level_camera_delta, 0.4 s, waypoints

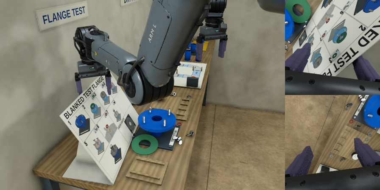R 276 306 945, 0 100 0, -96 0 -29, 94. L -188 385 782, 0 100 0, -96 0 -29, 94. Base. Camera 636, -1 45 89, 100 3 0

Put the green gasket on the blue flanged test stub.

R500500500 L501501499500500500500 B508484521
